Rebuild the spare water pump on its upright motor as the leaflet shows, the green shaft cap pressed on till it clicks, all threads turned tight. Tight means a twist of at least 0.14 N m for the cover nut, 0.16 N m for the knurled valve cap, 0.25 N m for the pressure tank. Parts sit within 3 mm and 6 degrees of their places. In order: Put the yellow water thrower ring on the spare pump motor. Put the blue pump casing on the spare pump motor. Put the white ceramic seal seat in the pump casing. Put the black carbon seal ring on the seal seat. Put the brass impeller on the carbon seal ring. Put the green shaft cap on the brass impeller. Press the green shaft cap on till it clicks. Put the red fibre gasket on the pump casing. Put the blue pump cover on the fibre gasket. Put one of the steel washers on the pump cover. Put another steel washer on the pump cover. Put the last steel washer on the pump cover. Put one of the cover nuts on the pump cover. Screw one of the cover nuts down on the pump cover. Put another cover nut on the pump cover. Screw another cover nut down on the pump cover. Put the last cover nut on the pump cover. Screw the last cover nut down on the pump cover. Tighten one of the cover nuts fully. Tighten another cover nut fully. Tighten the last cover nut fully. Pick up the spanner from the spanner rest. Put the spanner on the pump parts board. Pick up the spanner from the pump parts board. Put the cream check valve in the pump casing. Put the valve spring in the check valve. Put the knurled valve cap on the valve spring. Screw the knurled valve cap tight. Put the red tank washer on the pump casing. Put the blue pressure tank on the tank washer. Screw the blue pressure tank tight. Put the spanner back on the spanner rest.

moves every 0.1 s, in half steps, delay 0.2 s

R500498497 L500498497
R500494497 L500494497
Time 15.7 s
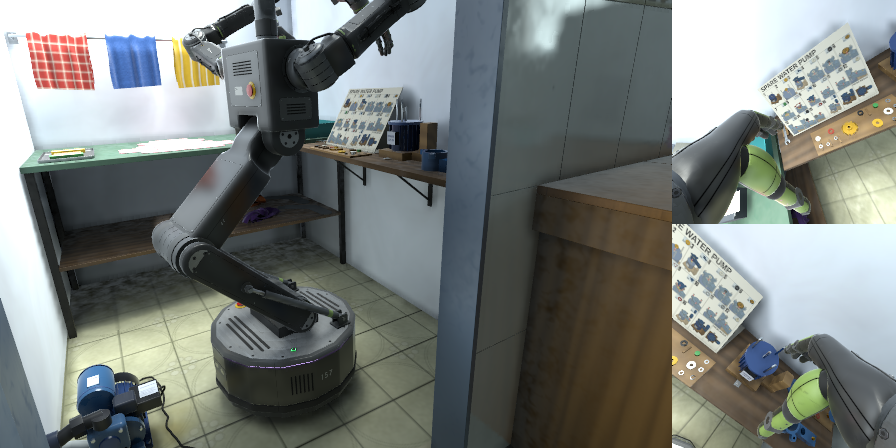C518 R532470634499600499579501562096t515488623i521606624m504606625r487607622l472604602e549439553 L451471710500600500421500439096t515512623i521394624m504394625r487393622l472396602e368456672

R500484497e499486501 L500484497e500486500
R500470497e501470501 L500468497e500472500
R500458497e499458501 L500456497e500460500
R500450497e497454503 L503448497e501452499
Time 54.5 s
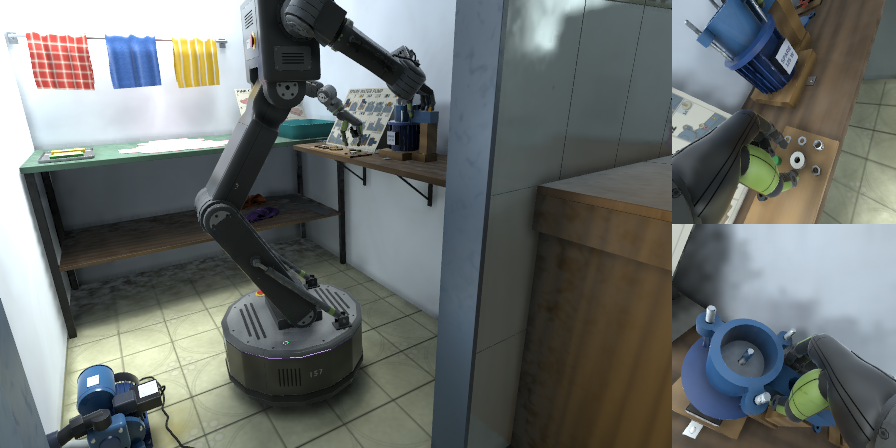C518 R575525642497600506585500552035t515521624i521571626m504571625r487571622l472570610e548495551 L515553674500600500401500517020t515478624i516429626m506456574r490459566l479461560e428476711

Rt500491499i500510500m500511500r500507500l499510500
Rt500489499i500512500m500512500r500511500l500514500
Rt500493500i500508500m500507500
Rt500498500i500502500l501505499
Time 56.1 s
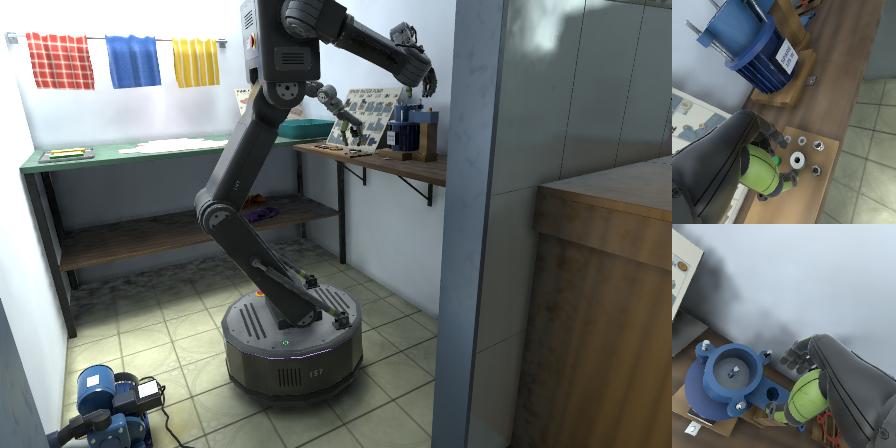C518 R575504640497600506585499552056t515511624i521582626m504583626r487583622l472585609e553485552 L515553674500600500401500517020t515478624i516429626m506456574r490459566l479461560e428476711

R509498382497502500500
R510502373496502498500
R510502370
R509502372494500500500
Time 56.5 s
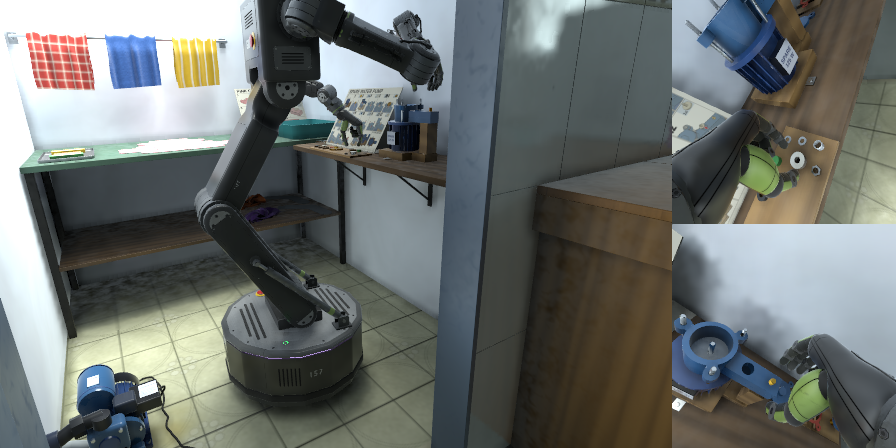C518 R576501619499600504586499551056t515511624i521582626m504583626r487583622l472585609e554486532 L515553674500600500401500517020t515478624i516429626m506456574r490459566l479461560e428476711

R508502383
R508500398497502500500
R506500420497502500500
R503500444
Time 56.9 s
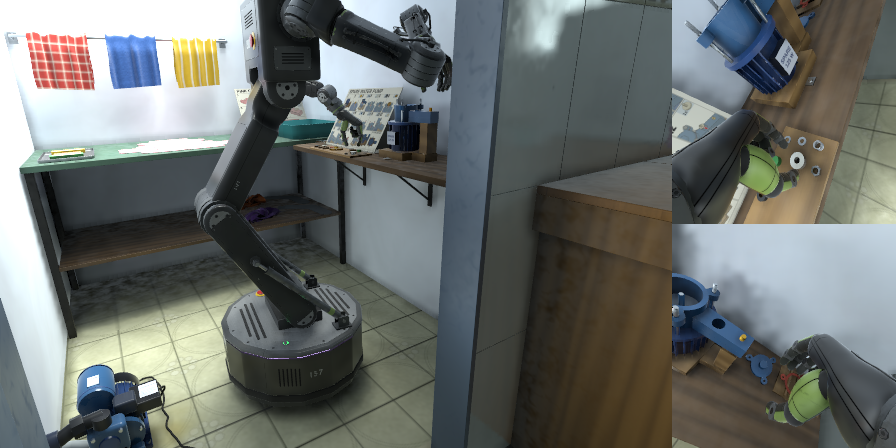C518 R579502591500600502586499550056t515511624i521582626m504583626r487583622l472585609e550486509 L515553674500600500401500517020t515478624i516429626m506456574r490459566l479461560e428476711

R502500466
hold
hold
hold
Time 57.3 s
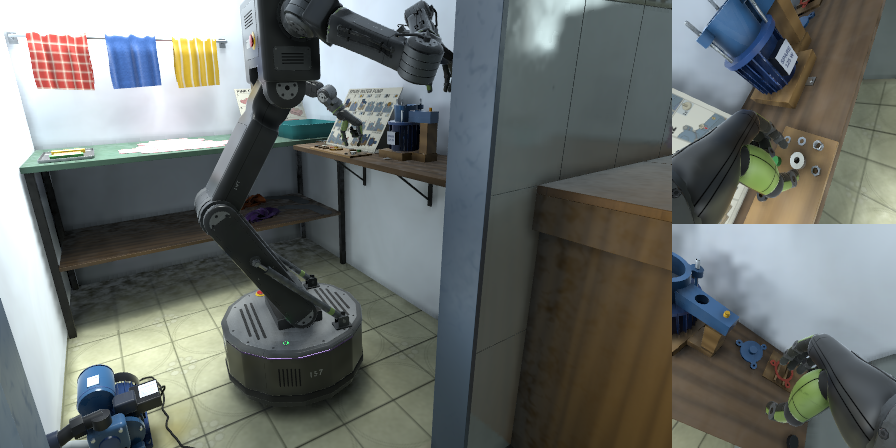C518 R579502582500600501586500550056t515511624i521582626m504583626r487583622l472585609e547485501 L515553674500600500401500517020t515478624i516429626m506456574r490459566l479461560e428476711

hold
L499516499
L501534499
L501536499
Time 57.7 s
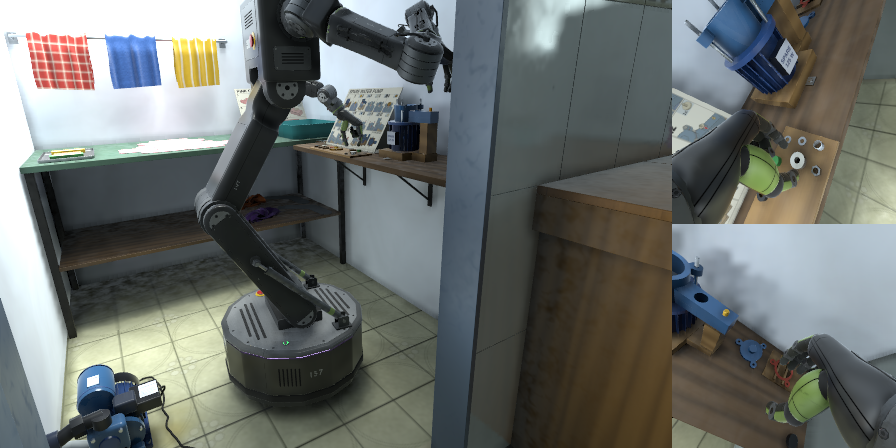C518 R579502583500600500586500550056t515511624i521582626m504583626r487583622l472585609e547485501 L516554674500600500401500517020t515478624i516429626m506456574r490459566l479461560e428477710

L500526500
L499512499500500500500
hold
Li499498500
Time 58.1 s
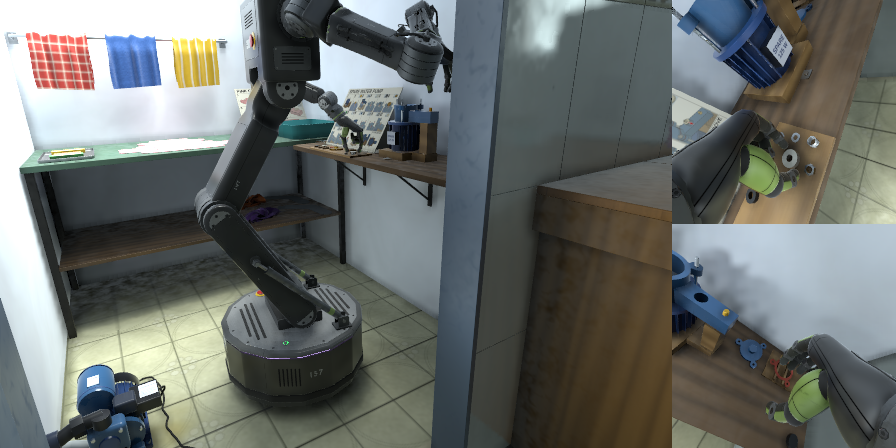C518 R579502583500600500586500550056t515511624i521582626m504583626r487583622l472585609e547485501 L516560674500600500401500517019t515478624i516430626m506456574r490459566l479461560e430480709

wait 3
L497502500t500495500i500504500
Li500505500
hold
Lt500496500i500506500
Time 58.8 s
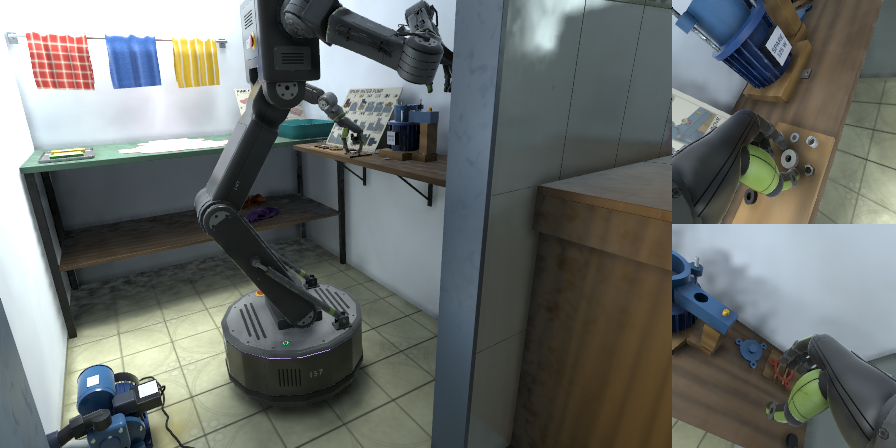C518 R579502582500600500586500550056t515511624i521582626m504583626r487583622l472585609e547485501 L516560674501600500402501517016t515474624i515431626m506456574r490459566l479461560e430481709

Lt500496500i500506500
Li501507499
Lt500499500i501505499
Lt500495499i501508498m500500498r500500498l500500498
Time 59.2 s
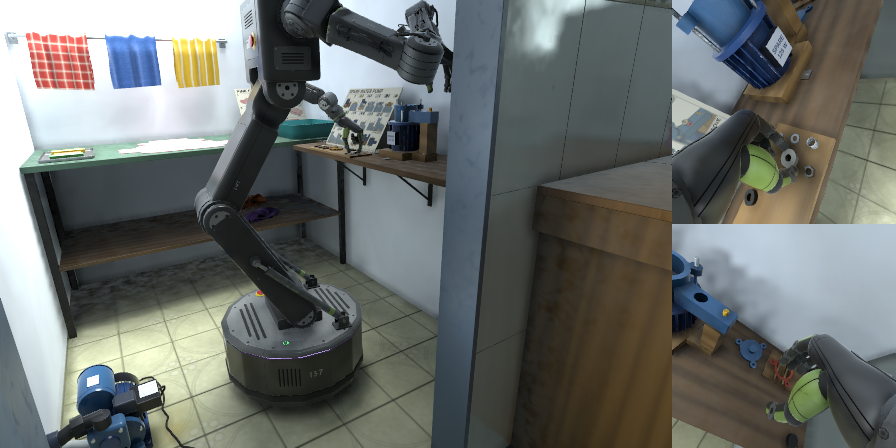C518 R579502582500600500586500550056t515511624i521582626m504583626r487583622l472585609e547485501 L516560674501600500402501517012t515472624i515433626m506456574r490459566l479461560e430481709

Lm500500497r500500497
Lt500494498i501508498m500500497l500500497
Li501508498m500500497r499500497
Lm500500497r499500497l500500498
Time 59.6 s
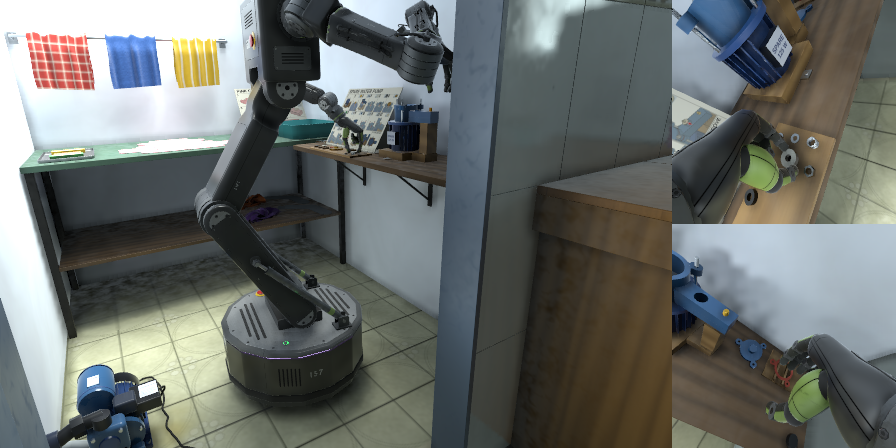C518 R579502582500600500586500550056t515511624i521582626m504583626r487583622l472585609e547485501 L516560674501600500402501517011t515471624i515434626m506456572r491459563l479461558e430481709

Lm500500497l500499498
hold
L494496500m500500497r500499498l500499498
L494490500
L497482500
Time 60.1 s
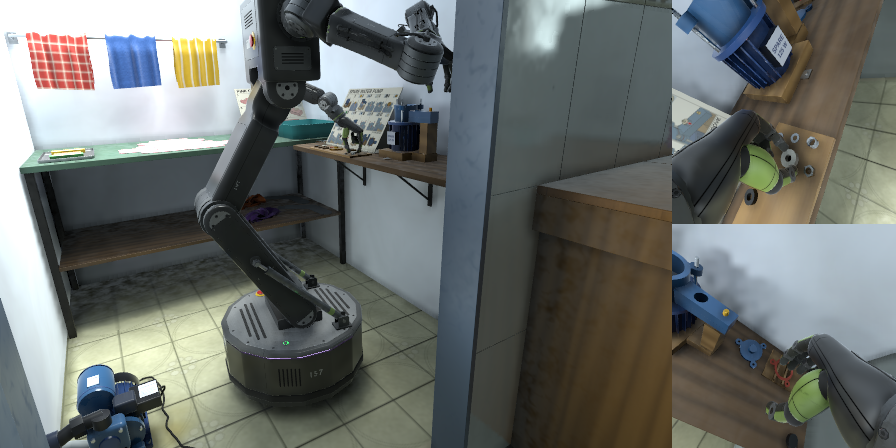C518 R579502582500600500586500550056t515511624i521582626m504583626r487583622l472585609e547485501 L516560674501600500402501517011t515471624i515434626m507456568r490459561l478460555e429480709

L500476500
L501460499
L504442499500498500500
L512426505500494500500
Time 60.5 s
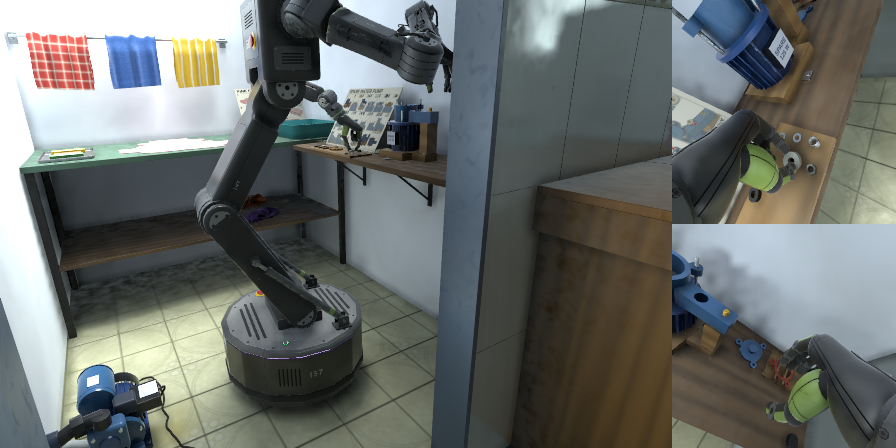C518 R579502583500600500586500550056t515511624i521582626m504583626r487583622l472585609e547485501 L516557674500600500401500517005t515468623i516439624m507456566r490459559l478460554e429478710

L522412507500492500500e507468510
L534394508500488500500e515470511
L542384505499486501500
L551382497500486500500
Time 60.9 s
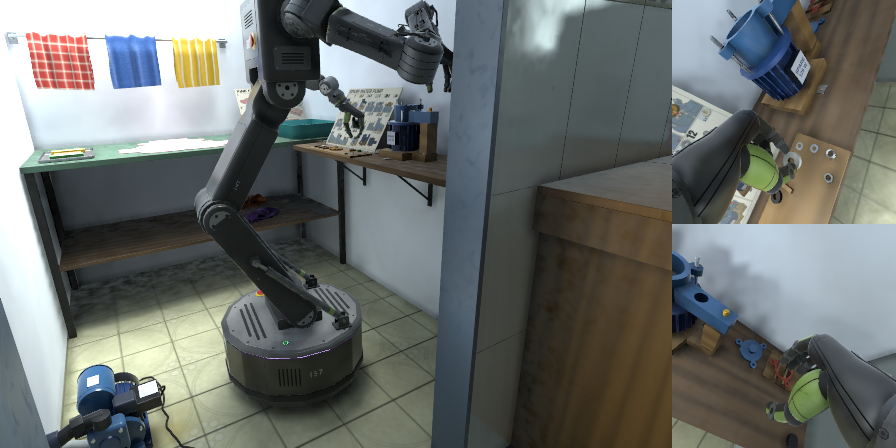C518 R579502583500600500586500550056t515511624i521582626m504583626r487583622l472585609e547485501 L520540676500600500401500513005t515468623i516439624m507456566r490459559l478460554e430471712

L562388485500484500500
L572398470500482500500
L580408458500482500500
L584416447500482500500e634510479
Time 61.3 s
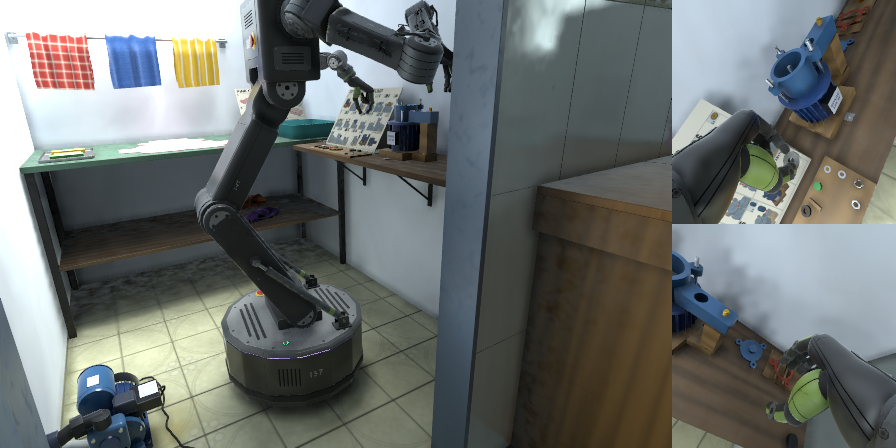C518 R579502583500600500586500550056t515511624i521582626m504583626r487583622l472585609e547485501 L532516674500600500400500501005t515468623i516439624m507456566r490459559l478460554e444473713

L584428444500484500500
R497498497 L580450445501486499500
L575474449501488499500
L569500457500492500500
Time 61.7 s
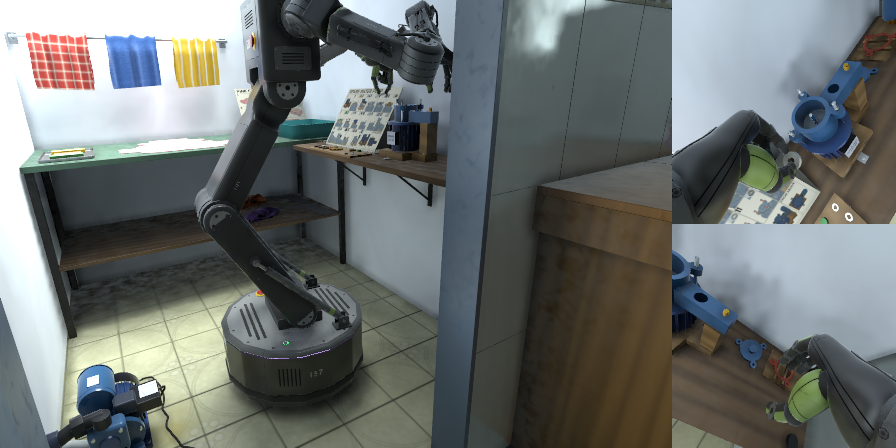C518 R580502583500600500586500550056t515511624i521582626m504583626r487583622l472585609e547485501 L550500664500600499401500488005t515468623i516439624m507456566r490459559l478460554e471474707

L562520464500494500500
L541536477
L522542488
L506542497
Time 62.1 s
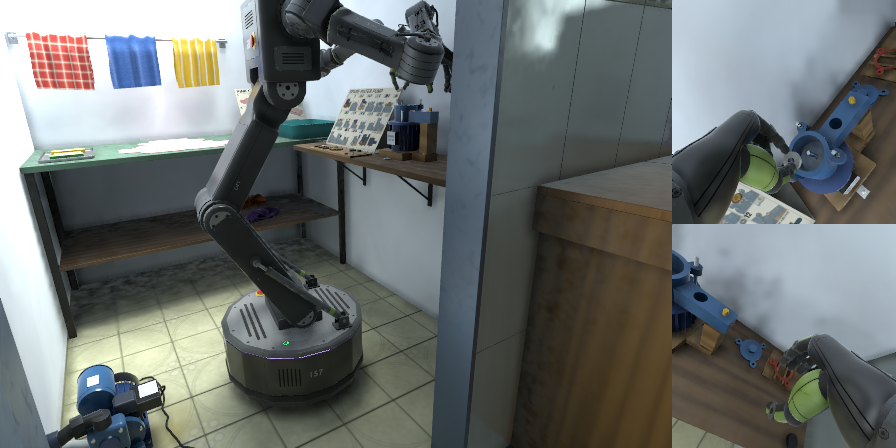C518 R579502582500600500586500550056t515511624i521582626m504583626r487583622l472585609e547485501 L564501655499600500402499483005t515468623i516439624m507456566r490459559l478460554e485476698

L499538499
L497522500
hold
hold
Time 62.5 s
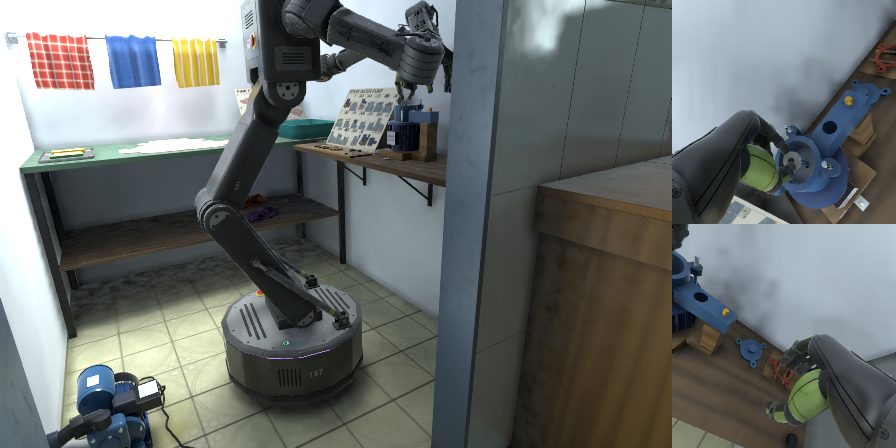C518 R579502582500600500586500550056t515511624i521582626m504583626r487583622l472585609e547485501 L566510654499600500402499483005t515468623i516439624m507456566r490459559l478460554e484480697

L497498500
hold
L503502503500500506500
L505506506501500513500
L505508503501500513500
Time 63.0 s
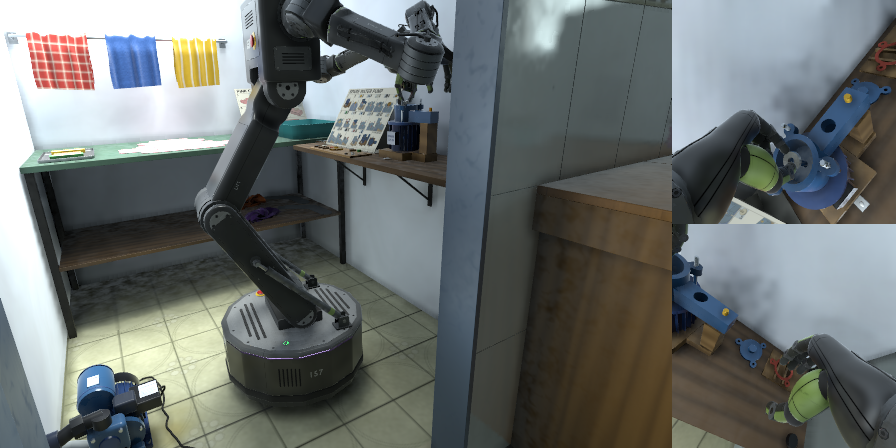C518 R579502582500600500586500550056t515511624i521582626m504583626r487583622l472585609e547485501 L566510654499600500402499483005t515468623i516439624m507456566r490459559l478460554e484480697

L503508503501500510500
L501504501500500506500
hold
hold
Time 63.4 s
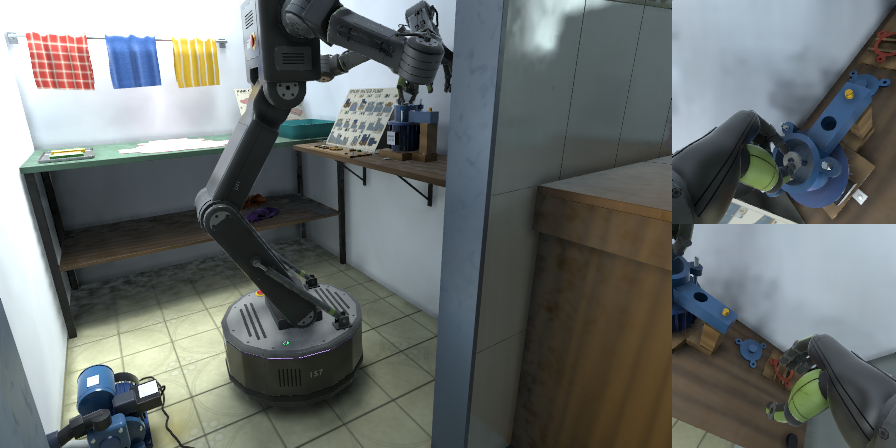C518 R580502582500600500586500550056t515511624i521582626m504583626r487583622l472585609e547485501 L568513655491600500402491483005t515468623i516439624m507456566r490459559l478460554e487479695

L497502500
L499508501
L499510501
L497506500
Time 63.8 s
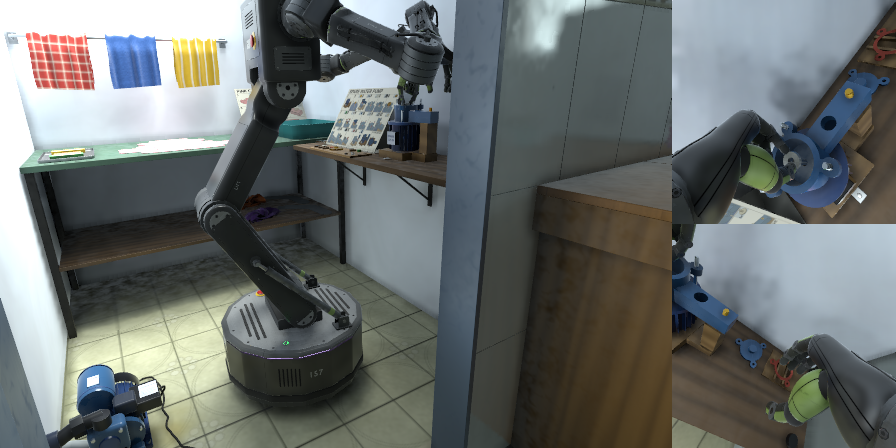C518 R579502582500600500586500550056t515511624i521582626m504583626r487583622l472585609e547485501 L568513655490600500402490482005t515468623i516439624m507456566r490459559l478460554e487480695

L497504500
L497504500e501494501
Le501494501
hold
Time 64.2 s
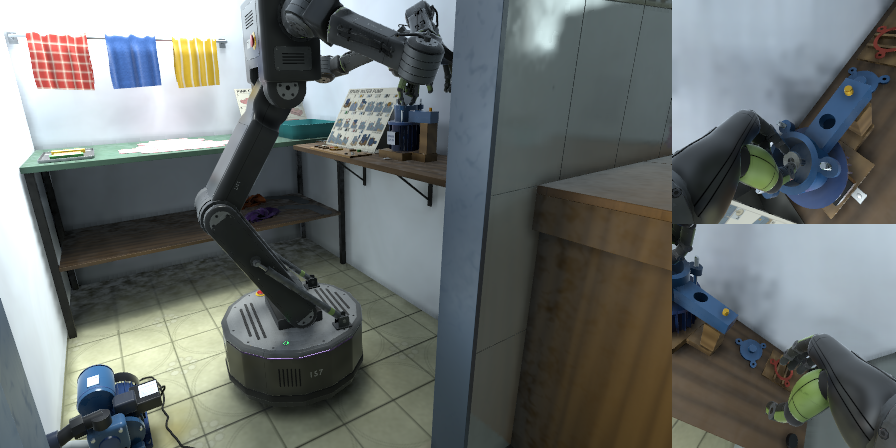C518 R579502582500600500586500550056t515511624i521582626m504583626r487583622l472585609e547485501 L568515655490600500402490482005t515468623i516439624m507456566r490459559l478460554e487480695

L499500499
hold
L497498500
hold
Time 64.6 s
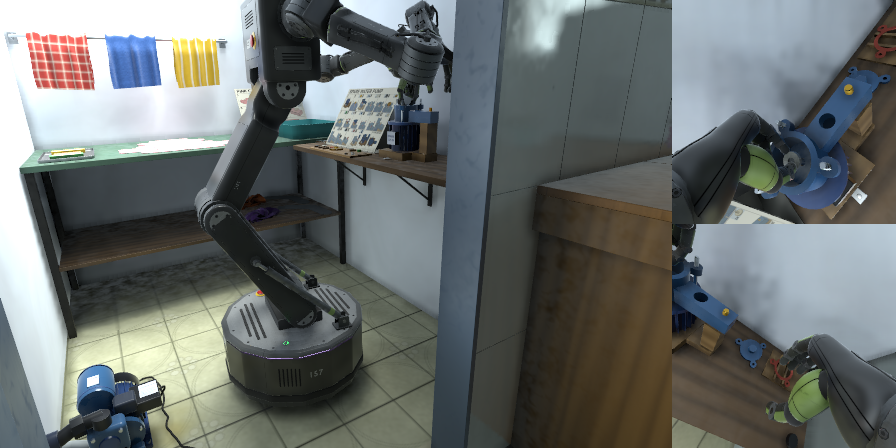C518 R579502582500600500586500550056t515511624i521582626m504583626r487583622l472585609e547485501 L568515655490600500402490482005t515468623i516439624m507456566r490459559l478460554e487480695

Lt500499500i500502500m500500501
Lt500502501i500498501m500501503r500500502l501500502
Lt500506501i499493501m500500507l501501504
Lt500507501i499492501r500501506l500501503
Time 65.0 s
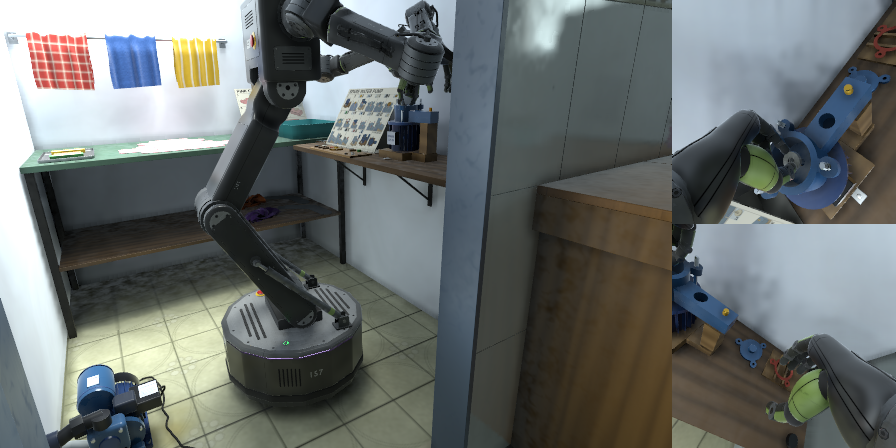C518 R579502582500600500586500550056t515511624i521582626m504583626r487583622l472585609e547485501 L568515655490600500402490482005t515468623i516439625m507456566r490459559l478460554e487480696

hold
Li500497500m500500502r500501503l500500502
Li500497500m500500502r500500502
Li500497500
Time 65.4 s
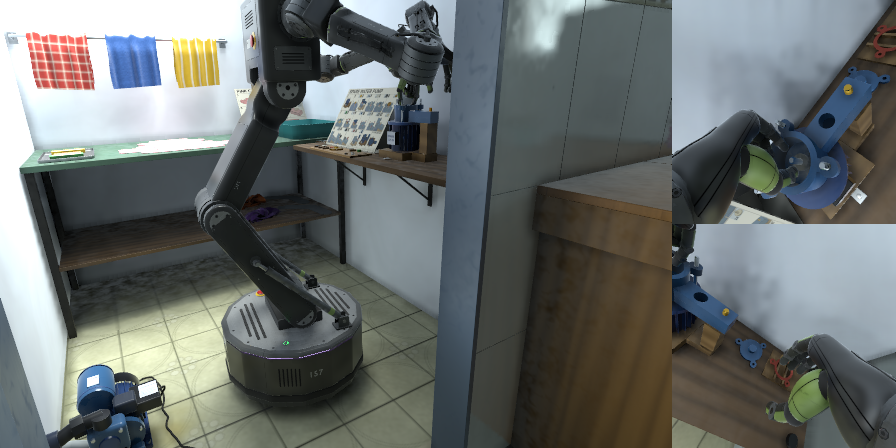C518 R579502582500600500586500550056t515511624i521582626m504583626r487583622l472585609e547485501 L567515655490600500402491482015t515475624i515433625m507456573r490460565l478461557e487480696

Ll501500501
Li499496500
hold
Li499495500
Li499495501
L500488500
L500468500i499494501
L499450499
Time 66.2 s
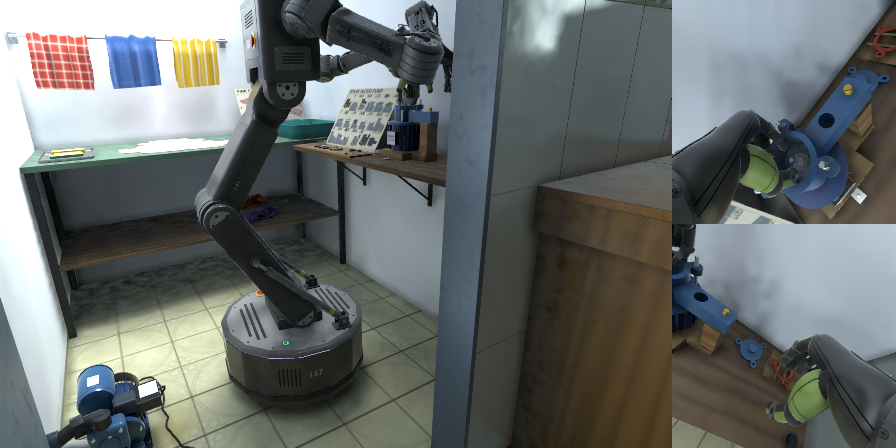C518 R579502582500600500586500550056t515511624i521582626m504583626r487583622l472585609e547485501 L568515655490600500402491482016t515475624i515431625m507456574r490460566l479461559e487479696

L497440500i500501500
L486440505i500503500
L468446515501498499500
L444462531500496497500
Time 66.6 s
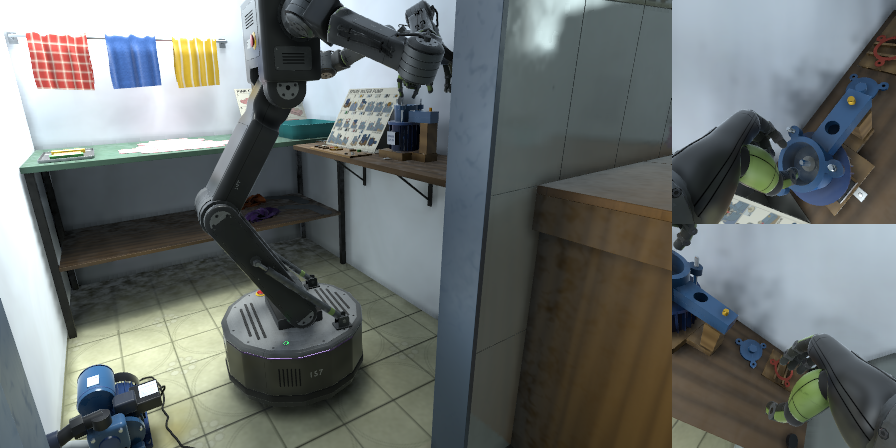C518 R579502582500600500586500550056t515511624i521582626m504583626r487583622l472585609e547485501 L566502655491600500402491482017t515475624i515429626m507456574r490460566l479461559e488475696

L419478548500496497500i500501500
L406504563500494497500
L403530571500494494500
L404550575500494494500e363498545
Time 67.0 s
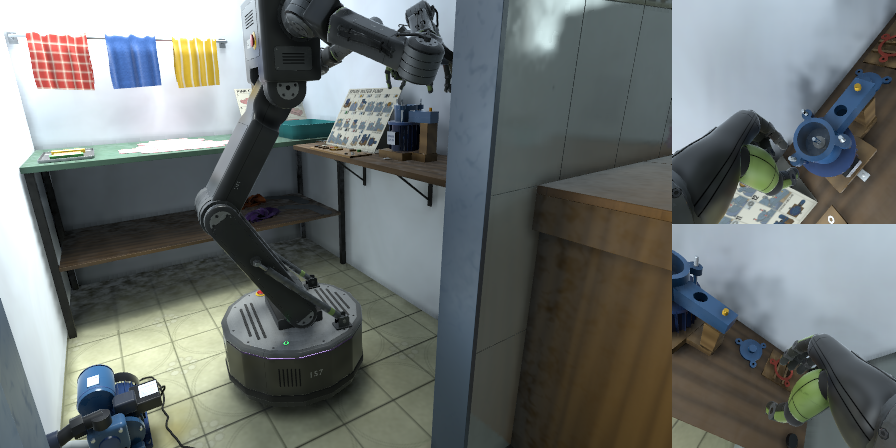C518 R579502582500600501586500550056t515511624i521582626m504583626r487583622l472585609e547485501 L552499664493600500402493479017t515475624i515430626m507456574r490460566l479461559e474474705

L405554577500494497500
L407558576500494497500
L411564572502494496500
L420578564502492496500
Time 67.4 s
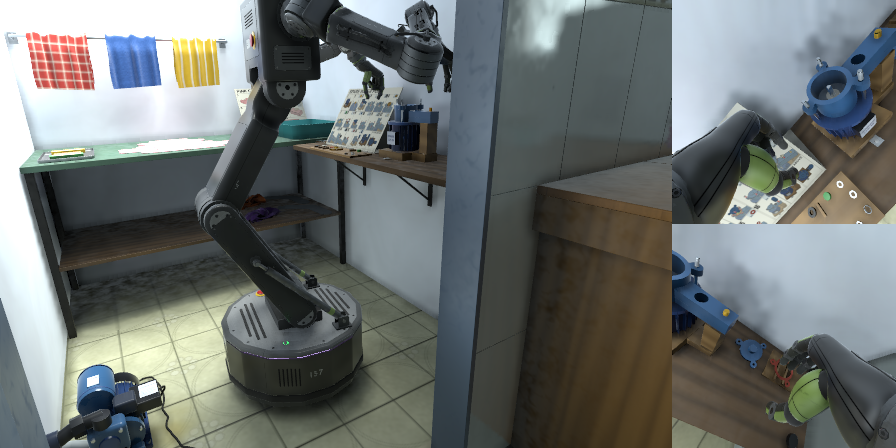C518 R579502582500600500586500550056t515511624i521582626m504583626r487583622l472585609e547485501 L532511681497600500403497475017t515475624i515430626m507456574r490460566l479461559e443471713

L435594553502492493500
L451604541502492493500
L464606532502492493500
L478596520502492493500
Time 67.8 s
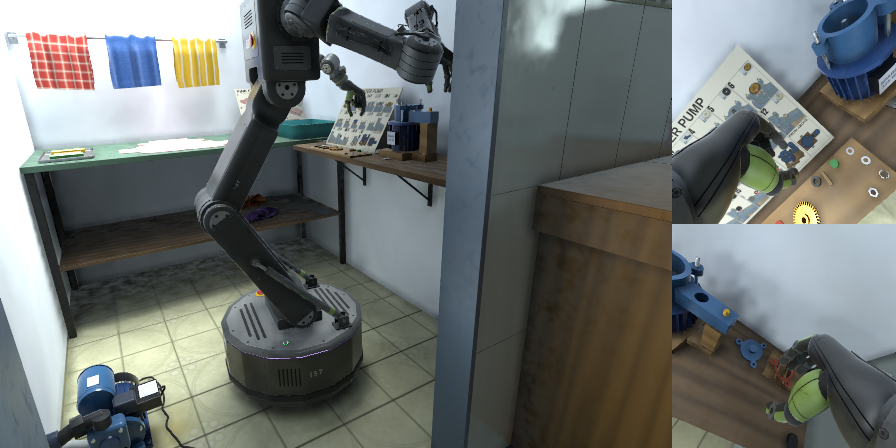C518 R579502582500600500586500550056t515511624i521582626m504583626r487583622l472585609e547485501 L518530693501600501405501469017t515475624i515431626m507456574r490460566l479461559e424465713

L487582509
L493564504
L497550500
L499532499
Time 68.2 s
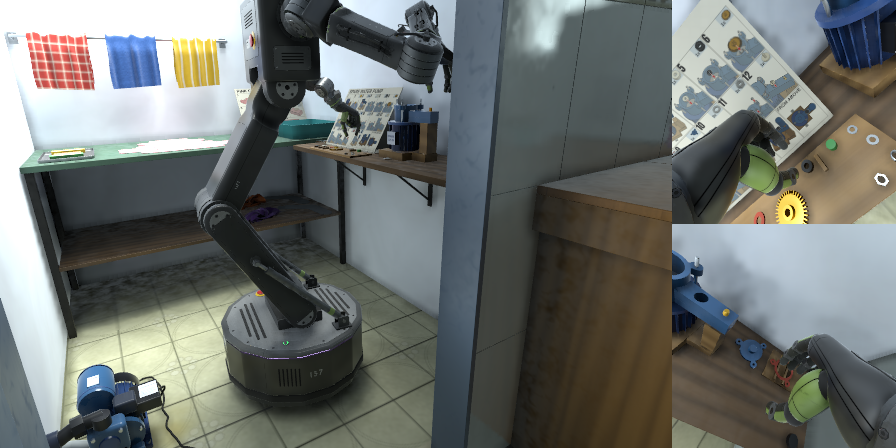C518 R579502583500600500586500550056t515511624i521582626m504583626r487583622l472585609e547485501 L515549696504600501406504466017t515475624i515431626m507456574r490460566l479461559e424470711

hold
L499500499
hold
hold
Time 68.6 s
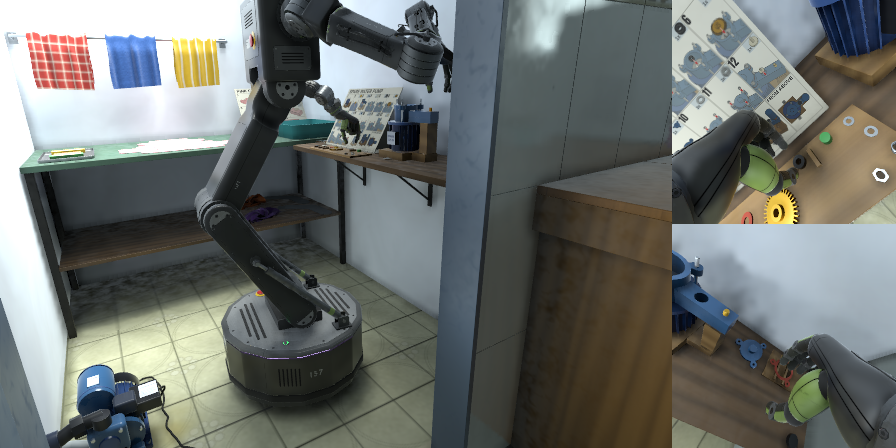C518 R579502582500600500586500550056t515511624i521582626m504583626r487583622l472585609e547485501 L515553696504600501406504466017t515475624i515431626m507456574r490460566l479461559e425472711

hold
hold
L500498497
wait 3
L500510497
L500522497
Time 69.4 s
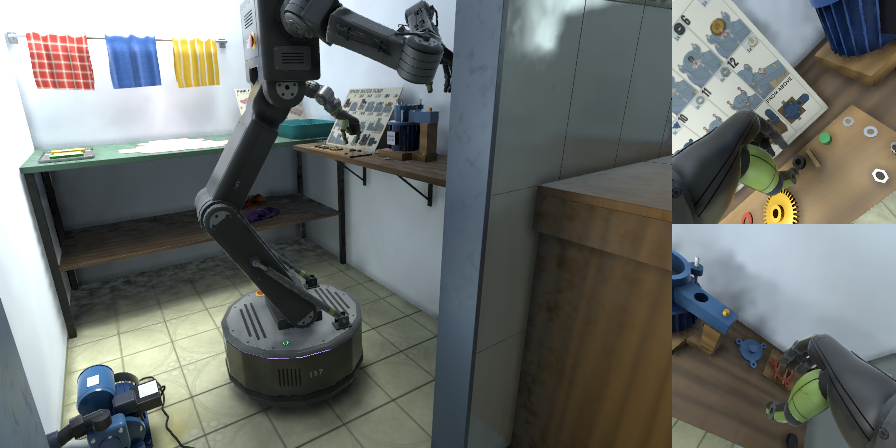C518 R579502582500600500586500550056t515511624i521582626m504583626r487583622l472585609e547485501 L515553696504600501406504466017t515475624i515431626m507456574r490460566l479461559e425473711

L499528496
L497524497
L499518499
L499514499
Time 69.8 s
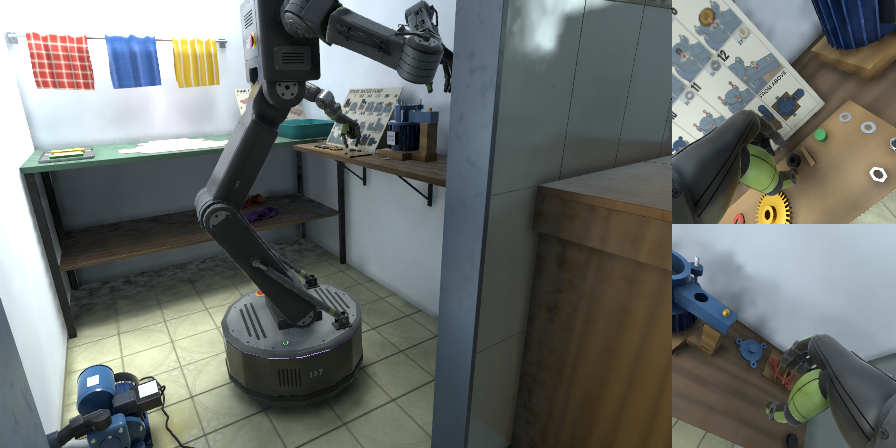C518 R579502582500600500586500550056t515511624i521582626m504583626r487583622l472585609e547485501 L515559696504600501406504466017t515475624i515431626m507456574r490460566l479461559e426476710

hold
hold
hold
hold
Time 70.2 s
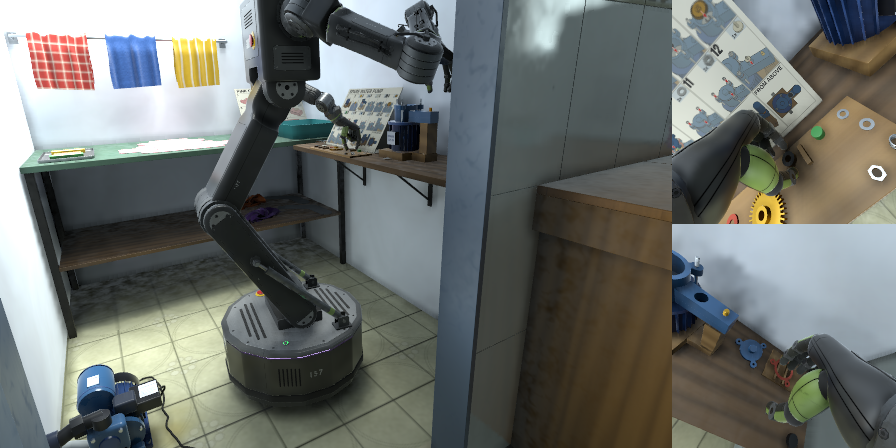C518 R579502582500600500586500550056t515511624i521582626m504583626r487583622l472585609e547485501 L515560696504600501406504466016t515475624i515431626m507456574r490460566l479461559e426477710

hold
L499500499t500496500i500507500
hold
Li501507500
Lt501495500i501507500
Lt501495500i501507500
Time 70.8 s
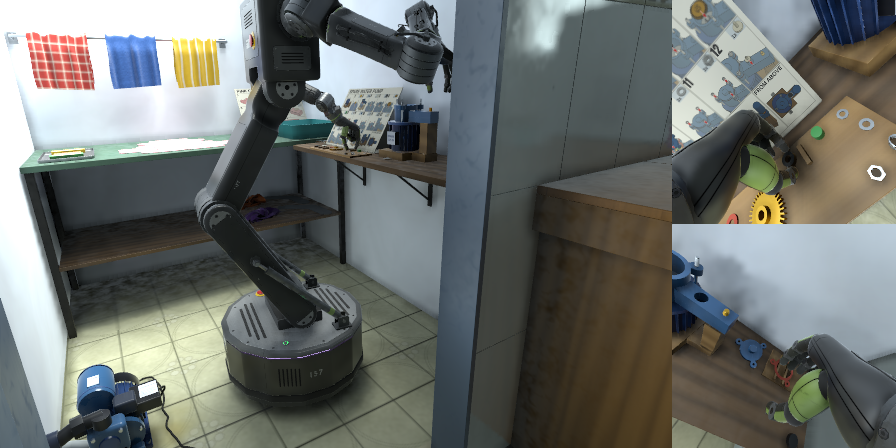C518 R579502582500600500586500550056t515511624i521582626m504583626r487583622l472585609e547485501 L515560695504600501406504466011t514473624i515437626m507456574r490460566l479461559e426477710

Lt501497500
Lt501495499i501505498m499500499r500500499
Lt501492498i501508497m500500497r500500497l500500498
L497502500i501507497
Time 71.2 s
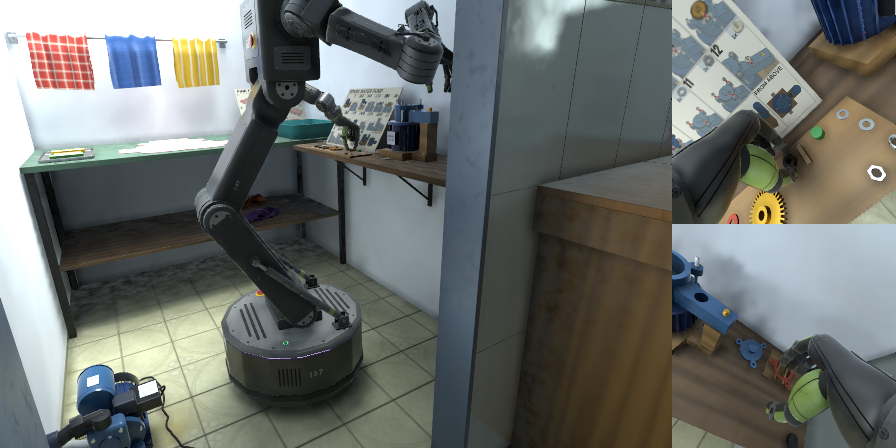C518 R579502582500600500586500550056t515511624i521582626m504583626r487583622l472585609e547485501 L516560695504600501406504466010t515473625i516441626m507456574r490460566l479461559e426477710

Lt501489498i501509498m500500497r500500497l501500497
Lm500500497r500500497
Lm500500497r500500497l501500498
Lm500500497r500500497l500500498
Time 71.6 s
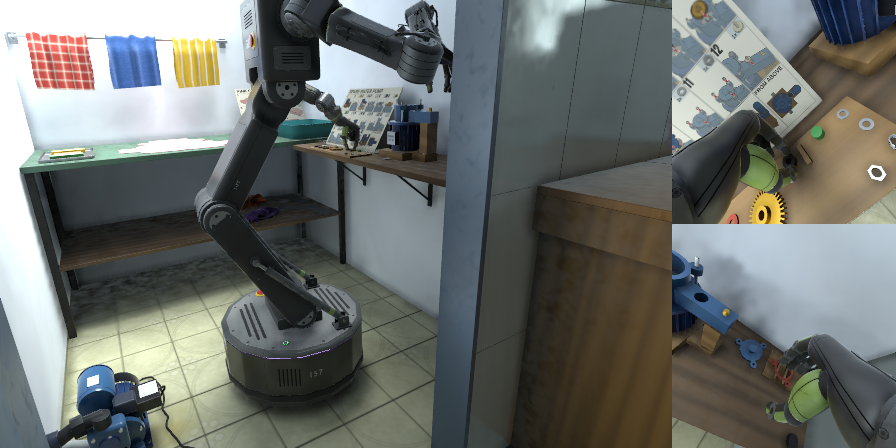C518 R579502582500600500586500550056t515511624i521582626m504583626r487583622l472585609e547485501 L515560695504600501406504466009t515472625i516441626m506456571r490460563l479461556e426477710

L500500500
L499494499m500500497r500499497l500499498
L497490500
L497486500t501491498i501507498m500500497
L497482500t501494498i501505498m500500499r499499499
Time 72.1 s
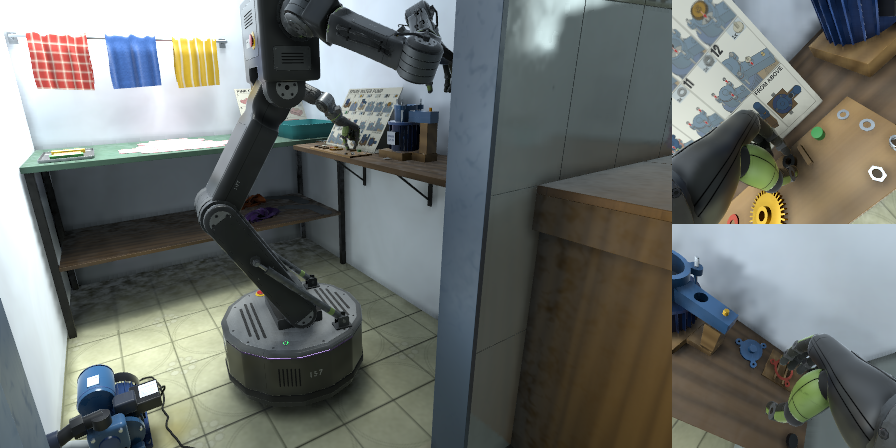C518 R579502582500600500586500550056t515511624i521582626m504583626r487583622l472585609e547485501 L516560695504600501406504466007t515471625i516442626m507456567r490460559l479460554e426477710

L499476499t500497499i501504498m500500501r500499501l500500501
L500478497i501505498
L500486497m500500502
Lt500496499
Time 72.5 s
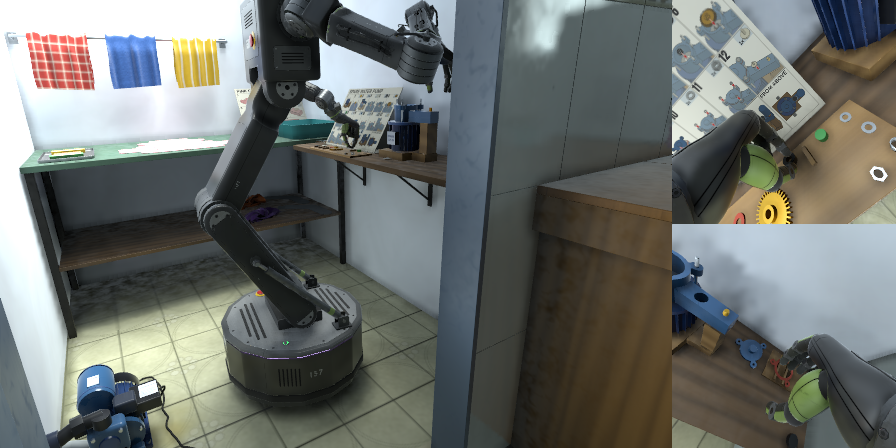C518 R579502583500600500586500550056t515511624i521582626m504583626r487583622l472585609e547485501 L515556696504600501406504466004t515469624i516443625m507456566r490459559l479459553e425474711

hold
hold
L499476499i501506498
L500452497t500495499m500500499
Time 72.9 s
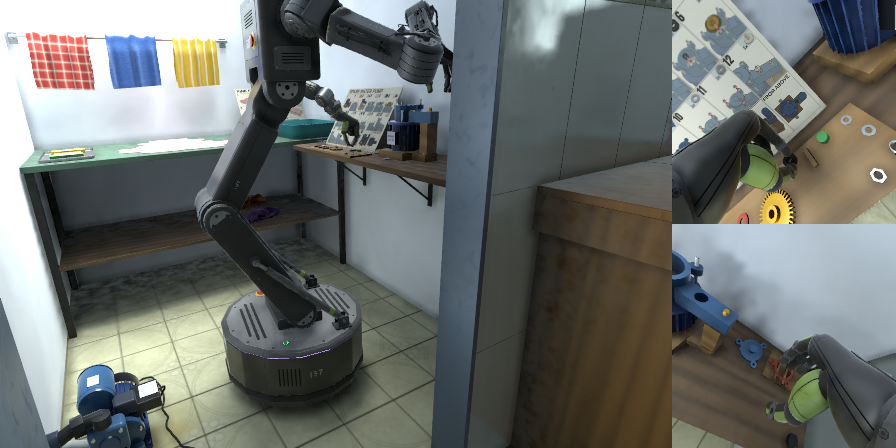C518 R579502582500600500586500550056t515511624i521582626m504583626r487583622l472585609e547485501 L515555696504600501406504466005t515469624i516443625m507456567r490458559l479460554e425474711

L505432493500502500500
L512418487499504499500
L518402481500506497500
L523390477500506497500r499500499
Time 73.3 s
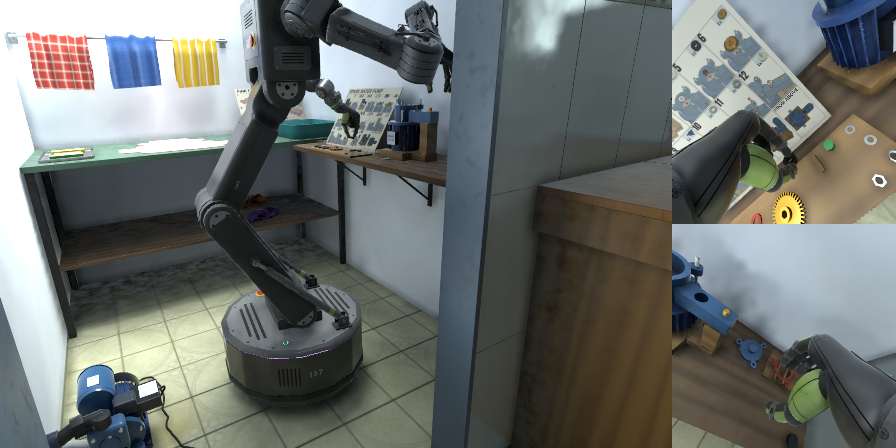C518 R579502583500600500586500550056t515511624i521582626m504583626r487583622l472585609e547485501 L517542694505600501406505467004t515469624i516444625m507456567r490458559l479460554e424468712

L532390466499508496500l500500499
L542396457499508496500t500494499i501507498m500500499e534500508
L555410445499508499500t500493498i501508497r500499499
L567422437499506499500m500500498
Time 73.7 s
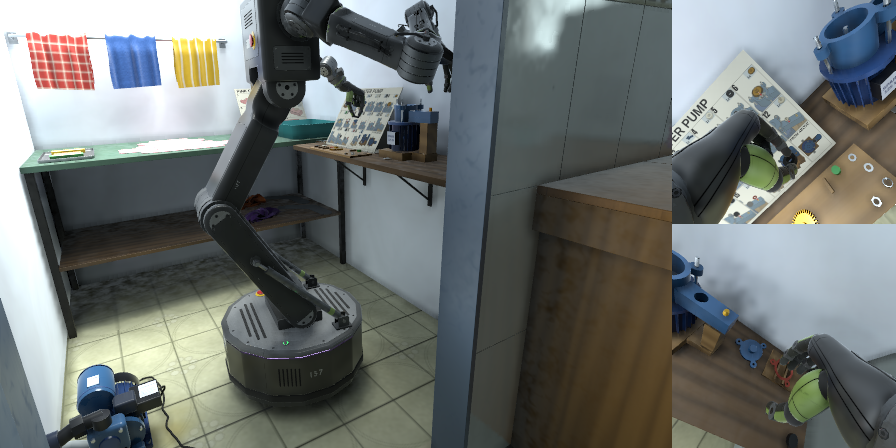C518 R579502582500600500586500550056t515511624i521582626m504583626r487583622l472585609e547485501 L524520688508600501404508472004t515469624i516444625m507456566r490458559l478459553e427465713

L575436430500506497500l501499499
L578442428500506497500
L579444426500506497500
L578448428499506496500e620510473
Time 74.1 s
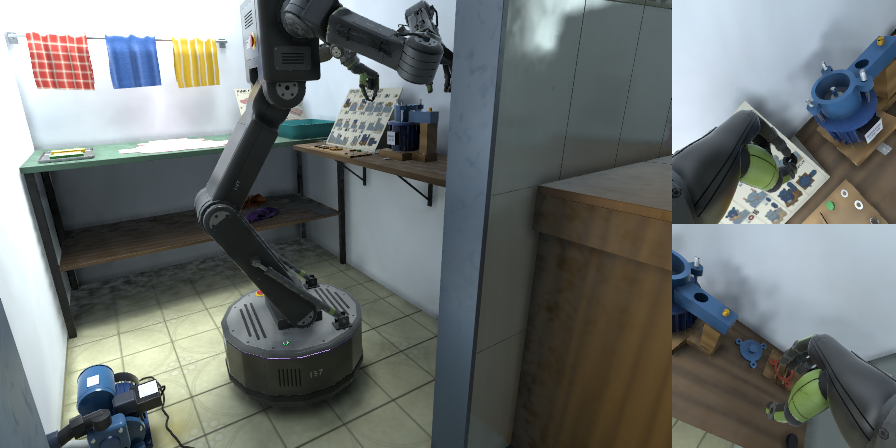C518 R579502583500600500586500550056t515511624i521582626m504583626r487583622l472585609e547485501 L539505674509600500403509477004t515469624i516444625m507456565r490458558l479459552e449474712

L575462433499506496500
L571480442500506497500
L566500451500504497500
L562518461500502497500
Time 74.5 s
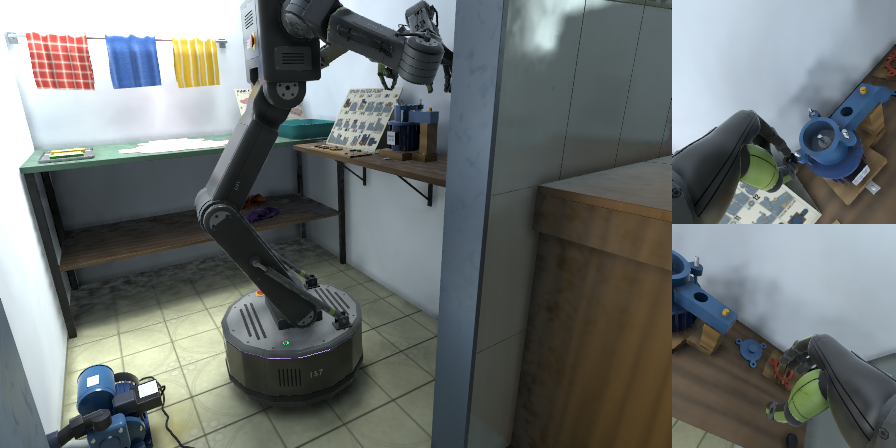C518 R579502582500600500586500550056t515511624i521582626m504583626r487583622l472585609e547485501 L556498660511599499402511481004t515469624i516444625m507456565r490457558l479459552e472476706

L545534473500502497500
L526544484
L509544495
L500538500
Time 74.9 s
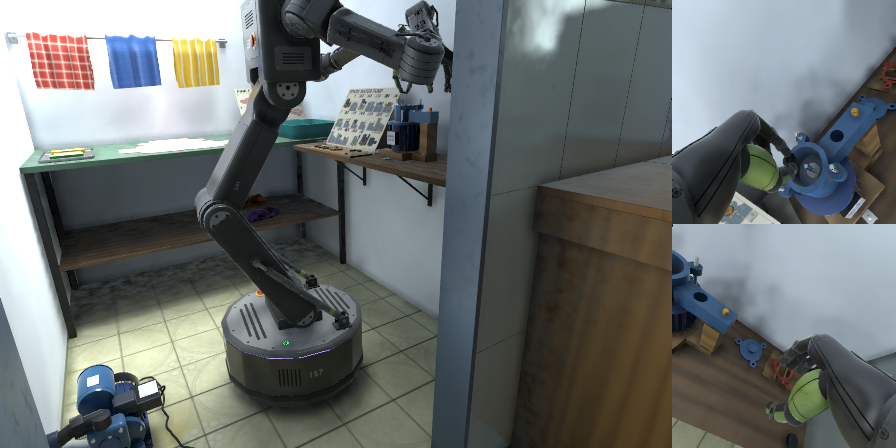C518 R580502582500600500586500550056t515511624i521582626m504583626r487583622l472585609e547485501 L567504654512599499402511482004t515469624i516444625m507456565r490457558l479459552e481480699

L499524501
L497508500
hold
hold
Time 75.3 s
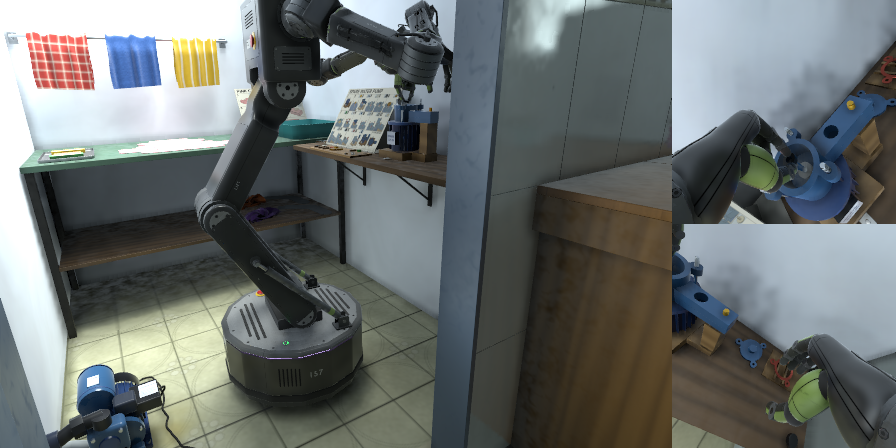C518 R579502582500600500586500550056t515511624i521582626m504583626r487583622l472585609e547485501 L567510653512599499402512482004t515469624i516444625m507456565r490457558l479459552e480483699

hold
hold
hold
L497498503
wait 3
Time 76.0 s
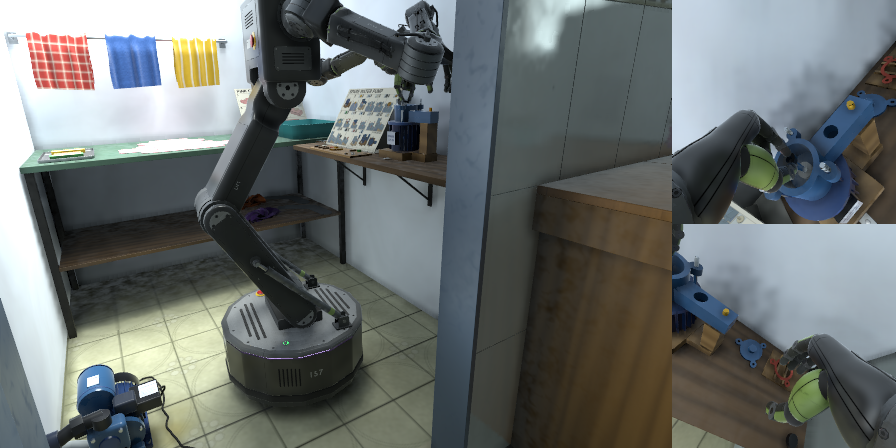C518 R579502582500600500586500550056t515511624i521582626m504583626r487583622l472585609e547485501 L567510654512599499402512482004t515469624i516444625m507456565r490457558l479459552e479483699

L494502500500500492500
L493506501501500486500
L492510500501500486500
L493512501501500489500
